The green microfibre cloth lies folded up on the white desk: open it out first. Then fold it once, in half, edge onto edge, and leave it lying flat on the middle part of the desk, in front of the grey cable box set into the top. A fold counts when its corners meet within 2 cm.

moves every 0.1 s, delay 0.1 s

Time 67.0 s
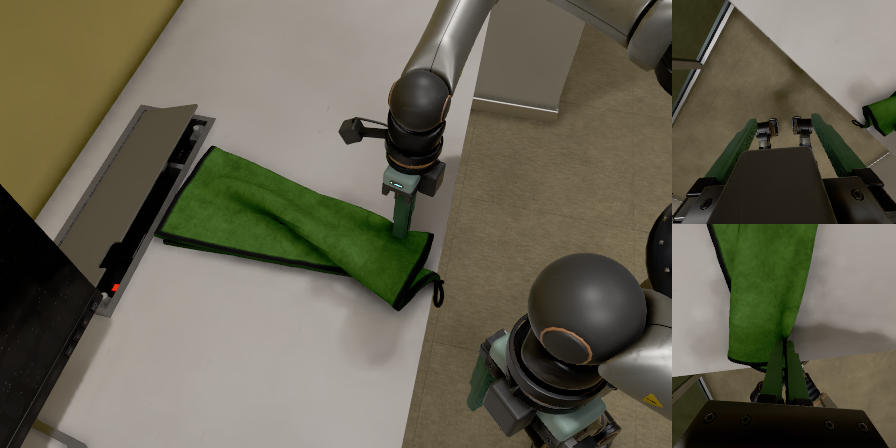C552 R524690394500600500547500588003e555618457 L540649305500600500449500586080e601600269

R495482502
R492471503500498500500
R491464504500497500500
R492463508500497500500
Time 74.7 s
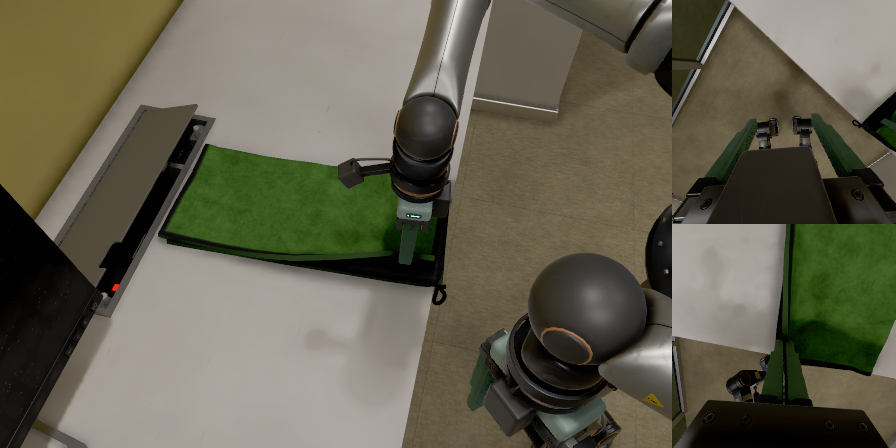C552 R525689383500600500513500599002e548614449 L540649305500600500449500586080e601600269

hold
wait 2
R497502491500503500500
R495502484500506500500e488492484
R495490491
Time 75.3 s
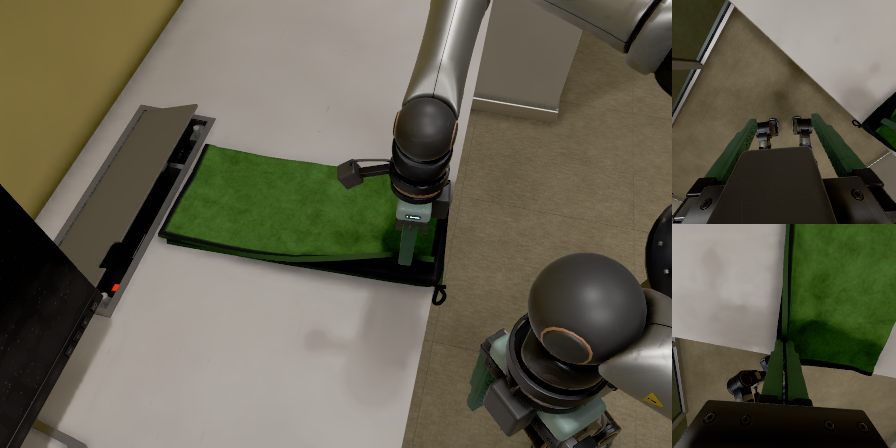C552 R524690382500600500515500599002e547614448 L540649305500600500449500586080e601600269

R496474504
R498463517500498500500
R500459525500497500500
R502460532
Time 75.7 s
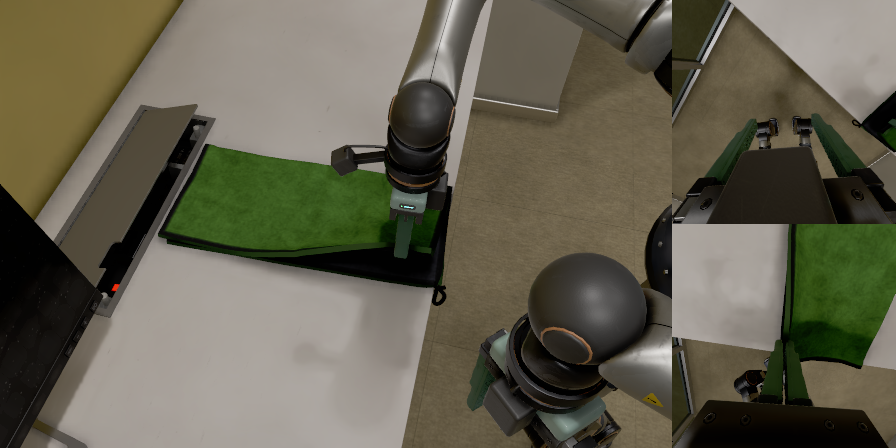C552 R522681382500600500518500598002e548612449 L540649305500600500449500586080e601600269

R503464538499500500500
R505469542498502501500
R506474544497502501500
R507480546496501501500
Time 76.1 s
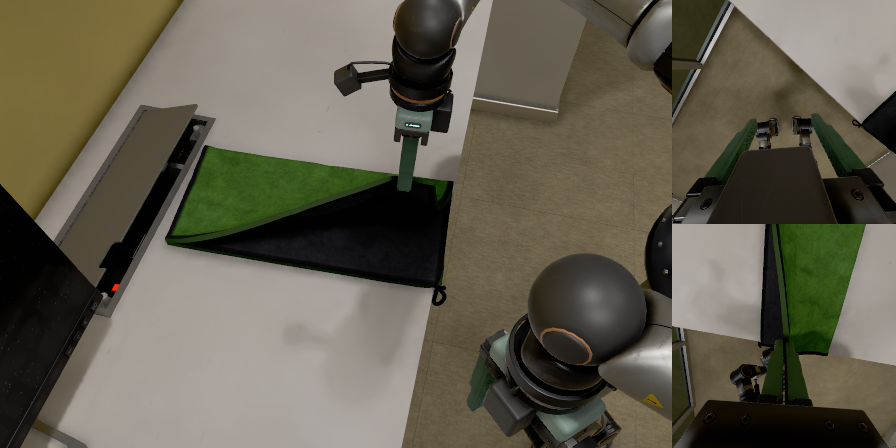C552 R523665398499600497517503598002e559617460 L540649305500600500449500586080e601600269

R508484549496501501500
R509490549496502501500
R510495550495502501500e539520513
R511500550495502501500e542513512
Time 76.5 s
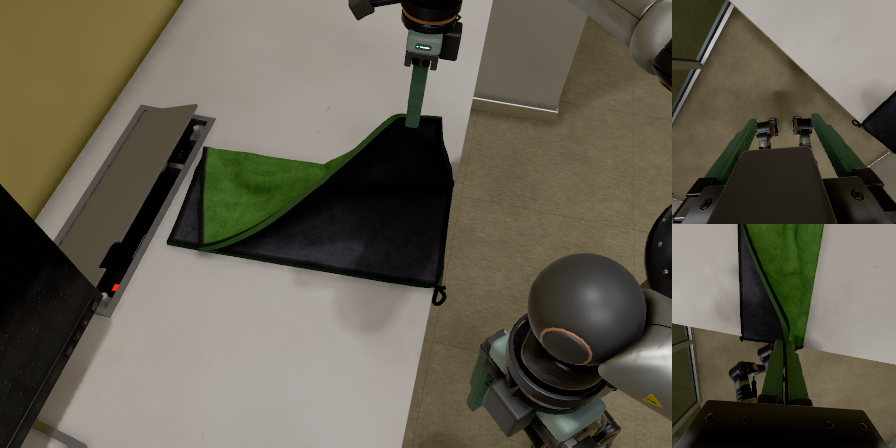C552 R526658418497599490519510598002e574628469 L540649305500600500449500586080e601600269

R512505550496501501500e545506511
R513510548496501501500e544501508
R513515546495502501500e544493506
R513520543495502501500e543488504
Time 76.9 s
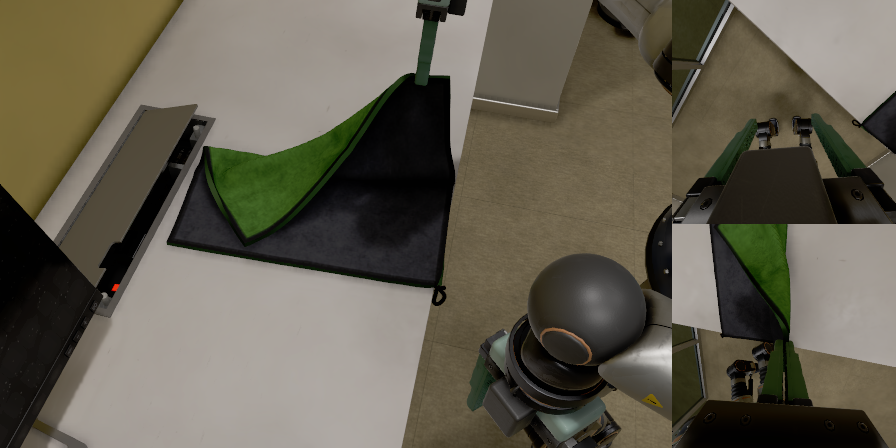C552 R532660442495598481521519596002e598631474 L540649305500600500449500586080e601600269

R513525542495501502500e539490501
R512531539495501502500
R512536535495501501500
R511541529495501501500
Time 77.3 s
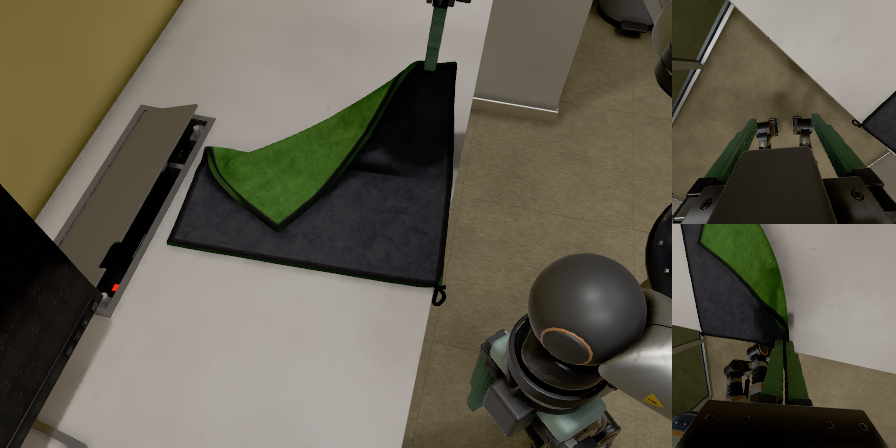C552 R537670457493596474522527594002e610629475 L540649305500600500449500586080e601600269

R510543523496501501500e513514496
R508540517497500501500e508516496
R506535512497500501500e506514496
R504527507497500501500
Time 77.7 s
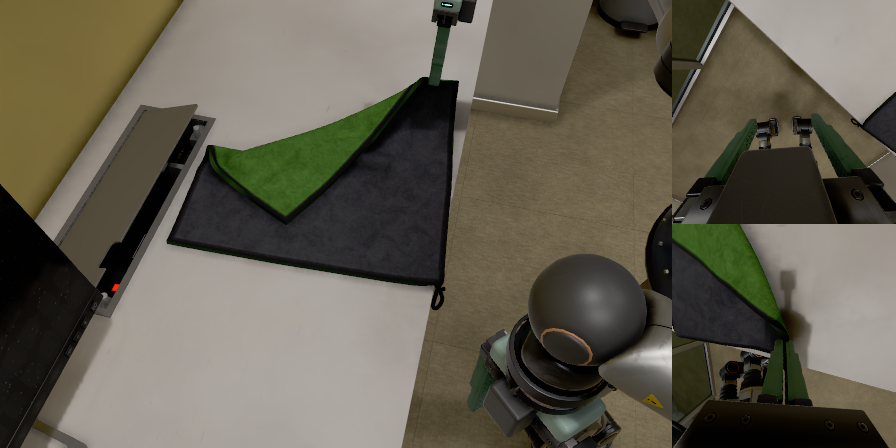C552 R541690468492594467523534591002e616635473 L540649305500600500449500586080e601600269

R504521504497500501500
R502512501
hold
hold
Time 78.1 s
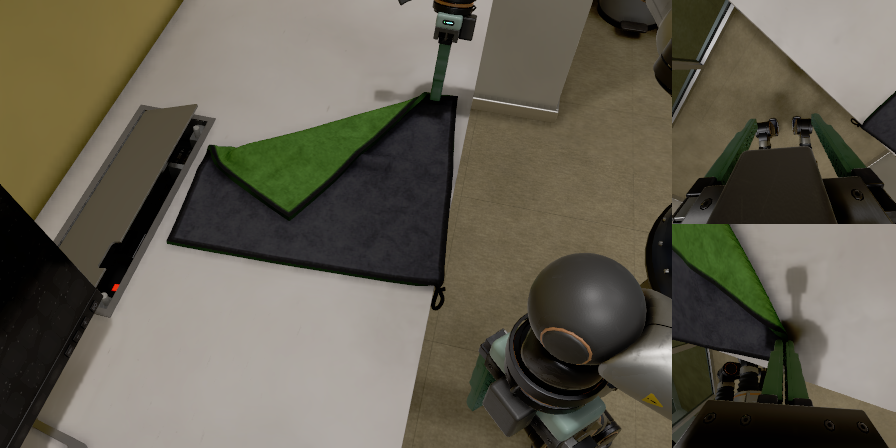C552 R542697470491593464522537590002e616637472 L540649305500600500449500586080e601600269

hold
hold
R500499501499500500512
R500499501499500500524
R500499502
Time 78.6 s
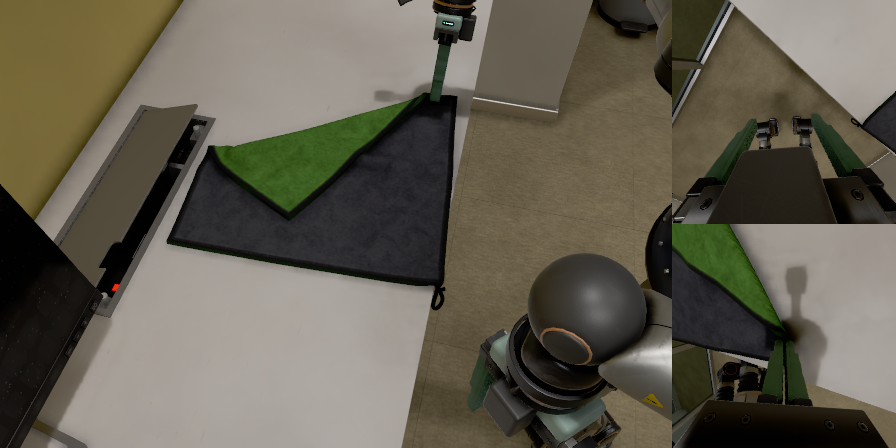C552 R542697470491593464522538590010e616637472 L540649305500600500449500586080e601600269

R501498502
R501498503
R501496504
R502487507
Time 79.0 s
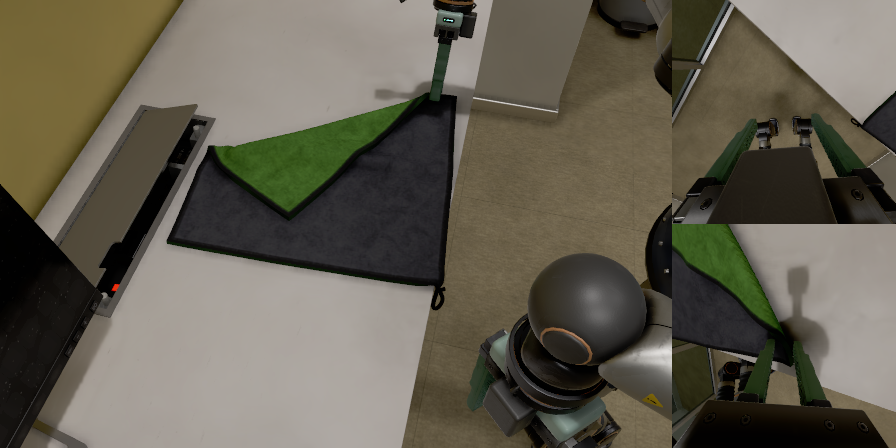C552 R543696471491593463522538590026e616637472 L540649305500600500449500586080e601600269

R501479507501500500500
R495478498505496500500e494492503
R487483486509492499500e488491504
R481486479512491499500e481488505
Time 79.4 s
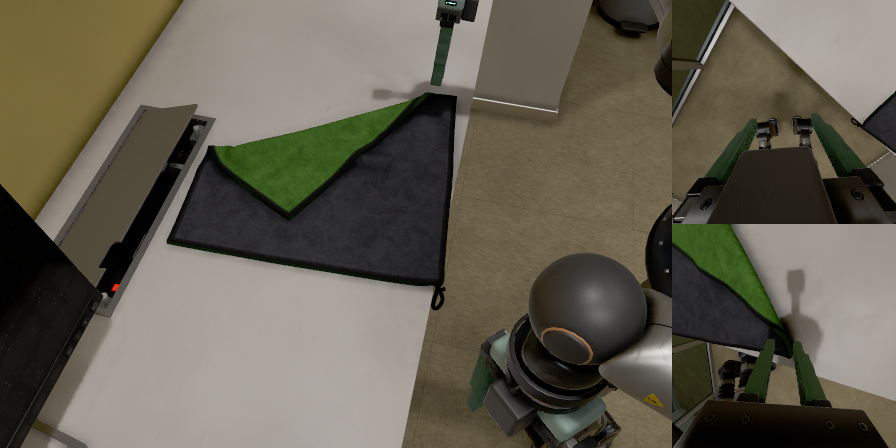C552 R541688471492594468519533592026e614633474 L540649305500600500449500586080e601600269

R478488475513490499500e478490504
R477490473514489498500
R477492473514489498500
R477494473513489499500
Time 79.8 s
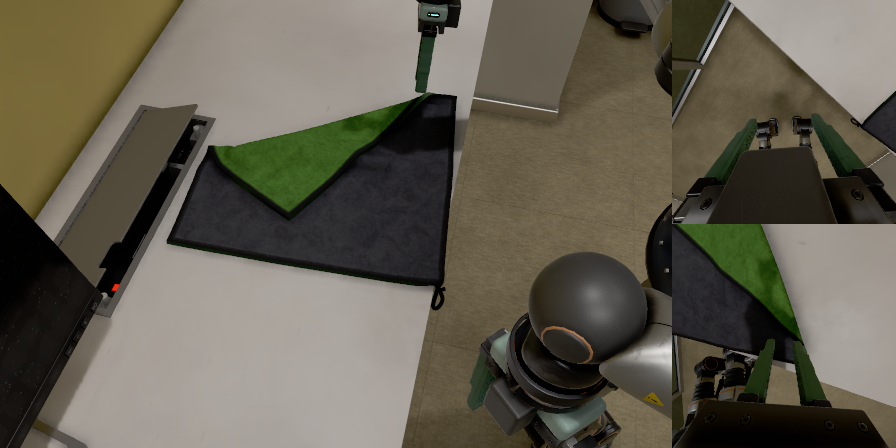C552 R532683460498599487504514599026e602627475 L540649305500600500449500586080e601600269

R476494473511488499500
R474496472507486499500e462495496
R472498470503484500503
R471501470500483501500
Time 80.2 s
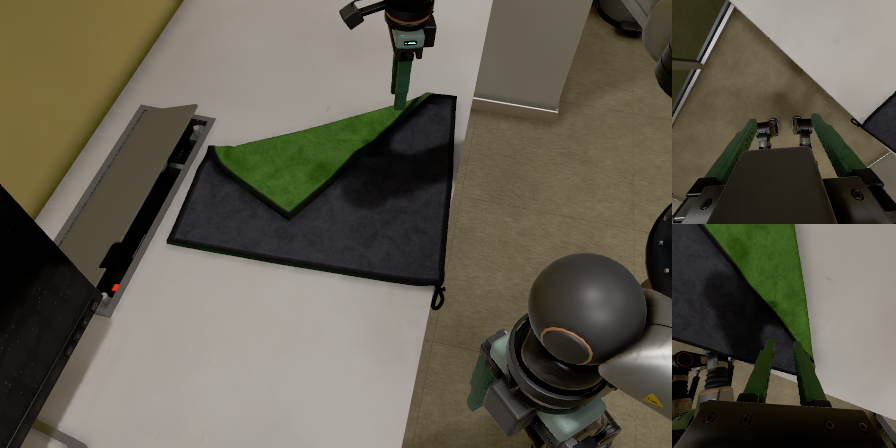C552 R523681450500600500488500599026e590624474 L540649305500600500449500586080e601600269

R472503470500482500500
R471504471500482500500
R470504470500482500500
R471504471500483501500
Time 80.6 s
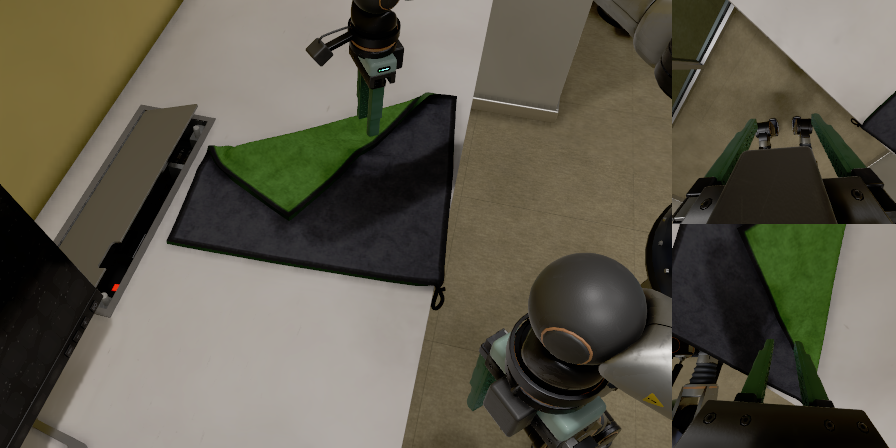C552 R511682437500600500462500593029e574622469 L540649305500600500449500586080e601600269

R471504471500483501503
R471504471500482500500
R471504470500482500504
R472504471500483501500
